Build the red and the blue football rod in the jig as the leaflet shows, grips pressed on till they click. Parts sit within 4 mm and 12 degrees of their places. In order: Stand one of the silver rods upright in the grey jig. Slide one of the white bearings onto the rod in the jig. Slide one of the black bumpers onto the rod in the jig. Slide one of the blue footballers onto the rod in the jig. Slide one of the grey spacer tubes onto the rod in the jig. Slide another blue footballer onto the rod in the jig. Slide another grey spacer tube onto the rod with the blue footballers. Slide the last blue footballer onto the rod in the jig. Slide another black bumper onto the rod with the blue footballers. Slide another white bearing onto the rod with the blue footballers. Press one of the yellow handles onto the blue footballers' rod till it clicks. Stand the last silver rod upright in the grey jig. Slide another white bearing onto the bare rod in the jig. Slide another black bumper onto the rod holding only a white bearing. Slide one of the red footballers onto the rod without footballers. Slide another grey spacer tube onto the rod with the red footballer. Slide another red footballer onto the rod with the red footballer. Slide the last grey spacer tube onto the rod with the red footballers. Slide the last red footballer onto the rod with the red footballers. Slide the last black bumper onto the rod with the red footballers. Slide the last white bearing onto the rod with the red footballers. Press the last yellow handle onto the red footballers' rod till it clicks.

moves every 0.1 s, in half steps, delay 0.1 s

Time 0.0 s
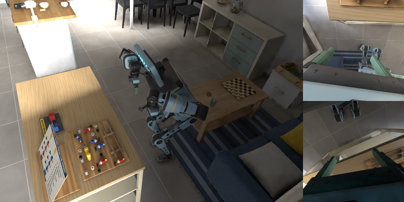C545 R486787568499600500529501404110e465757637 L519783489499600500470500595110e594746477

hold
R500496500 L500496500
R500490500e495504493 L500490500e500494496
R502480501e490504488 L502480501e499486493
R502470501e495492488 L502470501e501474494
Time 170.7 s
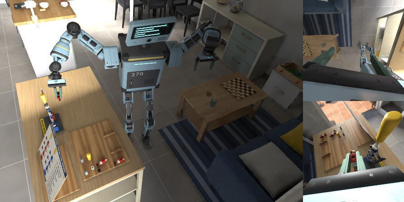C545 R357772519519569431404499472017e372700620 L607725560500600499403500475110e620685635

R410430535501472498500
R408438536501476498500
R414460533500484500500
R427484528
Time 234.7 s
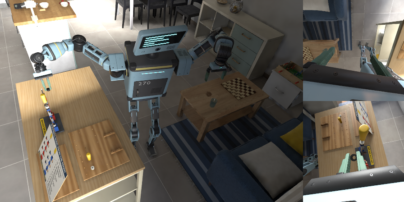C545 R340761527526584453413500451019e383717605 L622725534500600499403500475110e635686609

R434496525
R460514513
R482526504
R495526502
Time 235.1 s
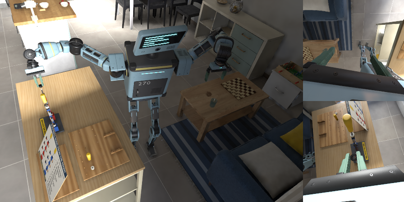C545 R328761532526585453413500452019e379719598 L622725534500600499403500475110e635686609

R500522500
R501520498
R499516497
R498510499
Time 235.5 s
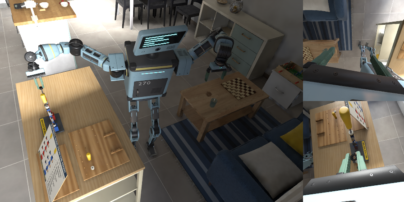C545 R328766532526585453412500452019e378722599 L622725534500600499403500475110e635686609

hold
hold
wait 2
R500516500
R500534500
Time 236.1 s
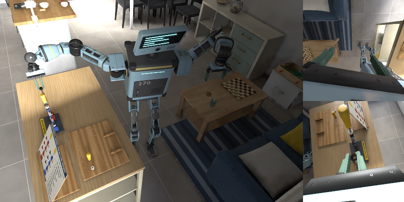C545 R328767532526585453412500452019e378722599 L622725534500600499403500475110e635686609

R500552500
R500564500
R500564500
R500552500
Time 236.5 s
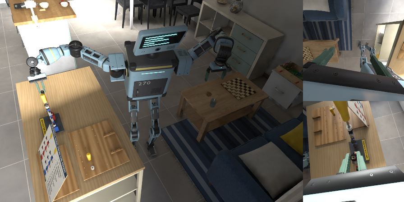C545 R328778532526585453413500452019e377726599 L622725534500600499403500475110e635686609

R500538500
R500526500
hold
R500502500500500500513
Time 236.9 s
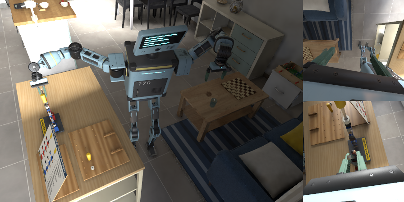C545 R328786532526585453412500452019e377730600 L622725534500600499403500475110e635686609

hold
hold
hold
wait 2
R492490516
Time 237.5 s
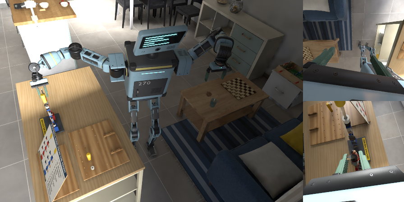C545 R328787532526585453412500452032e377730600 L622725534500600499403500475110e635686609

R483476534
R485454544
R493434544500500500497
R519412534
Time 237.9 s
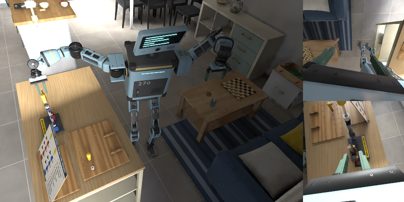C545 R325782538526585453412500452032e378728601 L622725534500600499403500475110e635686609

R545398518
R568404494
R585422469
R596450448e529472531
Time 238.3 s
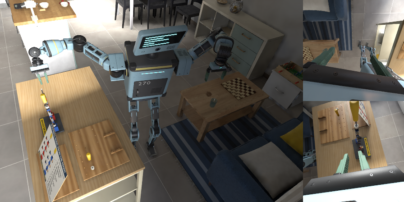C545 R334761542525585453412500452029e384717608 L622725534500600499403500475110e635685609

R600474432499502497500e513506527
R596496421499512497500e500532522
R590512416496524498500e497532514
R586524411495534497500e497522505
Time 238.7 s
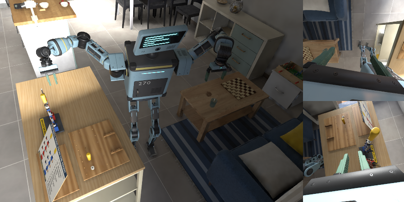C545 R352754530524585453411500454029e388716614 L622725534500600499403500475110e635685609

R581534411495540497500e488526494
R574538412494544499500e483512480
R564542414496546500500e487470464
R553542426496542500500e494442450
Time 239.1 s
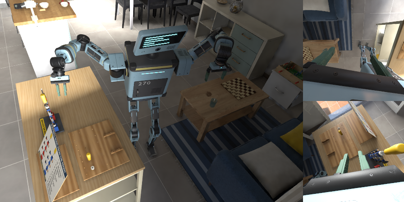C545 R373761509509583445401499483029e386720613 L622725534500600499403500475110e635686609

R544538439496538500500e498436443
R539536446496536498500e496440433
R537536449498534499500e486462426
R536538451498534499500e467506423
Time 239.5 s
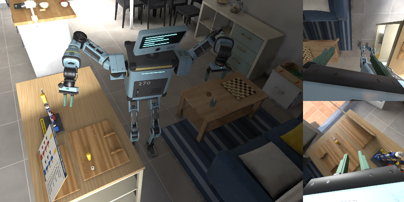C545 R383769494491582443401499514029e385706600 L622725534500600499403500475110e635685609

R532538451498536499500e453546420
R531538448498538499500e455558408
R535542444497544501500e461564383
R539548441499550502500
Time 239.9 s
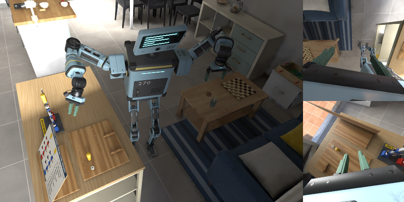C545 R389777485478582447407499536029e377713581 L622725534500600499403500475110e635685609

R538552439500552500500
R538556439501550498500
R536556442501550498500
R536560442501550498500
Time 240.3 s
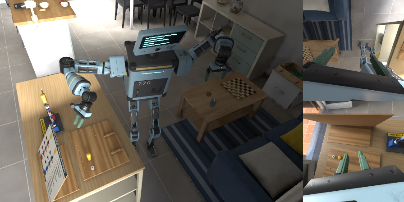C545 R398787471460581457426499567029e373735550 L622725534500600499403500475110e635685609

R541564438503552499500e560616382
R546568431503552499500e579592383
R548572423501552498500e593576392
R547582425502550496500e596550403
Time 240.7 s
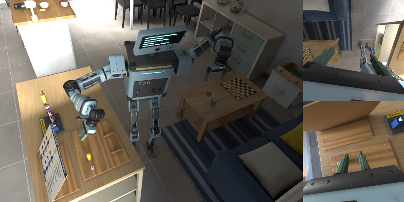C545 R408802456447582479462499592029e386761524 L622725534500600499403500475110e635685609

R543580428501544498500e594524416
R540578430500536500500e594514425
R534576432498524499500e592516439
R528572440498514499500
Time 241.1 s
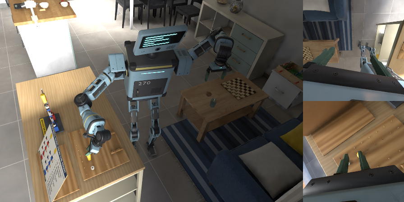C545 R416818441444583497492498600029e407769505 L622725534500600499403500475110e635685609

R517558457
R507540477498500499500
R499520488
hold
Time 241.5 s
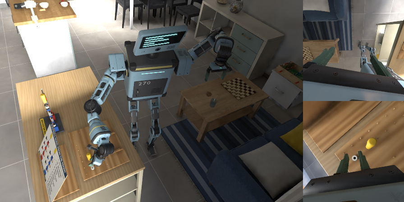C545 R422833430444583503503498600029e422773498 L622725534500600499403500475110e635685609

hold
R500500500
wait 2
R500504500
R500518500
